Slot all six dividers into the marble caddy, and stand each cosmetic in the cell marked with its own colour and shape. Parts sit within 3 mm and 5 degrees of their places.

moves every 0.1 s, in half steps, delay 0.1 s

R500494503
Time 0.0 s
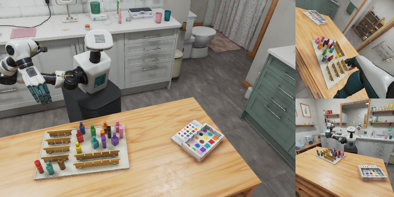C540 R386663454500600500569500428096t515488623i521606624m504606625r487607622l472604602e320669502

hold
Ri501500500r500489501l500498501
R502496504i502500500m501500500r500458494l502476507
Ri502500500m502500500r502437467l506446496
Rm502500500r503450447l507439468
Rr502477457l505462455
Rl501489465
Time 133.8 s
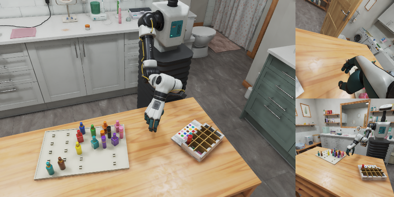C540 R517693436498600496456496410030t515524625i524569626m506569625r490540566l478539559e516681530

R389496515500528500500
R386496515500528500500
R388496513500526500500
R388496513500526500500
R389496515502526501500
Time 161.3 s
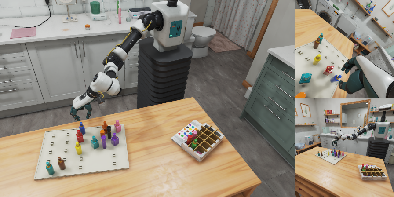C540 R428692447496600499403496474030t514525624i524569626m506569625r490540566l478539559e460663534

hold
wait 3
R503496502
hold
R503496502
hold
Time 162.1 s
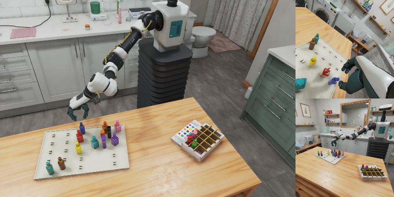C540 R426692447496600499403496477030t514525624i524569626m506569625r490540566l478539559e460663533

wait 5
R502504507
R501516508
R501532508
R502542507
R502542504
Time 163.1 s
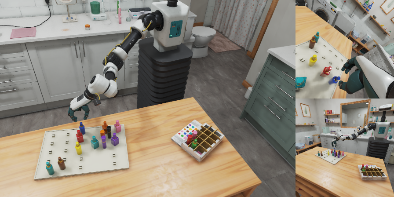C540 R426696448496600499403496477030t514525624i524569626m506569625r490540566l478539559e460664534

R502534501
R502522501
R503512502
R502504504
hold
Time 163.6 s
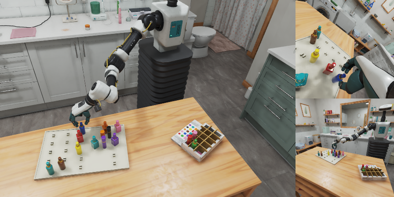C540 R426705448496600499403496477030t514525624i524569626m506569625r490540566l478539559e462667535

hold
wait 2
Rt501508500i497493500m498493500
Rt502512500i498493500m497492501
Ri498493500m498492500
Ri500493500m500493500
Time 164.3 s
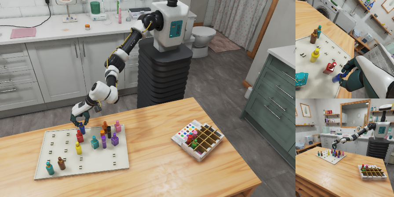C540 R426705448496600499403496477015t516533625i521563626m504563626r490540566l478539559e462667535

Rt500502500m500495499
hold
Rt500502500i499494499
Rt499503499i499493498
Rt499504499i499492497
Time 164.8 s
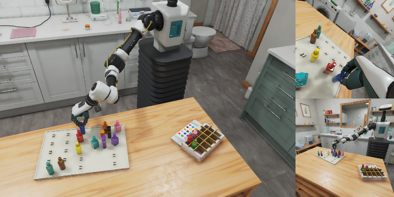C540 R426705448496600499403496477007t516535625i521558626m504557625r490540566l478539559e462667535

Rt499506498i499495498
Rt500508498
Rt501509497i500498498
hold
R500488503500498500500
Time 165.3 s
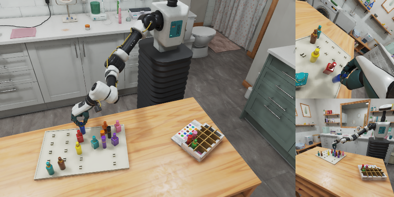C540 R426705448496600499403496477006t514537624i521558625m504558625r490540566l478539559e462667535

R500472503500496500500
R504446501500492500500t500499501i500497501
R510420500500486500500t500498501i500493499m501497499
R525404496500478500500t500498501i500493499m501496498
R546404489500468500500t501501500i500494498m501495498
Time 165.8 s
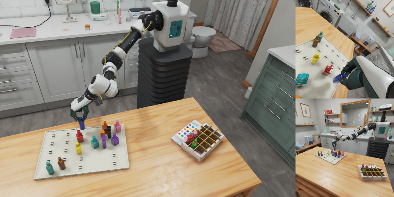C540 R428691447496600499406496467007t514534625i521555625m504556625r490540566l478539559e456662536

R566424482500462500500t502505499i499497499
R580448477500460500500t502509498i499500500m500498500
R588472473500460500500
R594486471500460500500
R598494469500460500500
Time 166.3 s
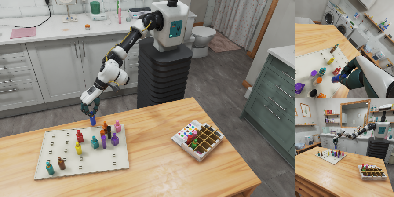C540 R448679441497600498422496437006t515535625i521556626m504556626r490540566l478539559e462663532

R596496469498460499500
R590496473498462499500
R584496475500466500500
R567496480500472500500
R544496488498482499500
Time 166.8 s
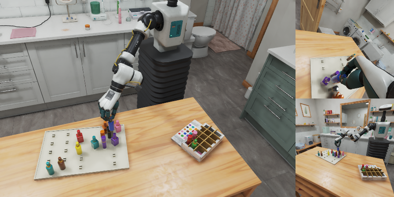C540 R470679433498600497446496416006t515535625i521556626m504557626r490540566l478539559e476669527

R524496495498490499500
hold
R503496502
R500496503500500500500
hold
B500500501
B500502508
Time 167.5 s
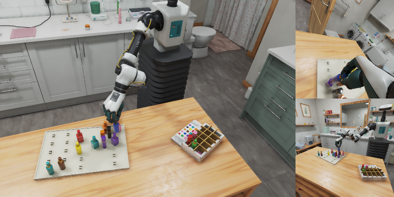C540 R473679432498600497450496414006t515535625i521556626m504557626r490540566l478539559e478669526

B499505521
B498509536
B497512549
B496515560
B495517568
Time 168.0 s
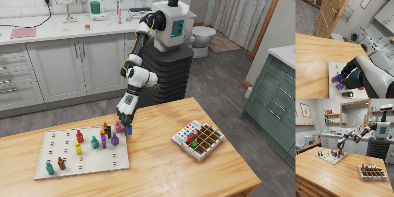C540 R493679428499600497458496409006t515535625i521556626m504557626r490540566l478539559e489669522

B495518573
B495518573
B495518570
B496516564
B497513554
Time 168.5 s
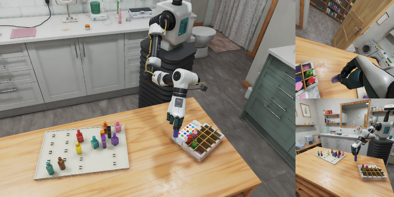C540 R550679427499600497484496401006t515535625i521556626m504557626r490540566l478539559e521669517

B497510542
B498507528
B499503514
hold
hold
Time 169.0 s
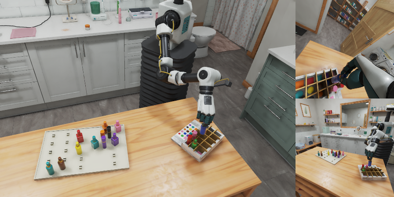C540 R579679433500600496498496400006t515535625i521556626m504557626r490540566l478539559e537669518

hold
hold
R501494506
hold
hold
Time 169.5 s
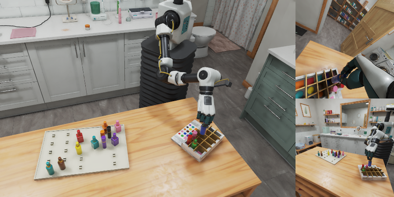C540 R578679433500600496497496400006t515535625i521556626m504557626r490540566l478539559e537669518

hold
hold
hold
R500506500499500502500
R500520497500500503500
R500540497501500506500
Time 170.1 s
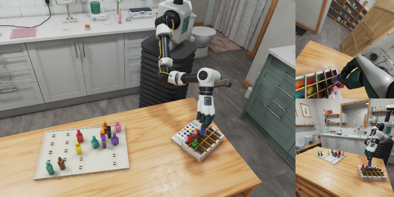C540 R578681432499600496497496400006t515535625i521557626m504557626r490540566l478539559e537669518

R498552499501500506500
R500552503501500506500
R500542503499502504500
R500528503
R499516504499500502500
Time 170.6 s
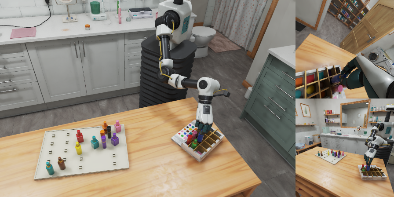C540 R578693431495600497497497400006t515535625i521557626m504557626r490540566l478539559e539673521

R498504503
hold
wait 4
R500494503
hold
hold
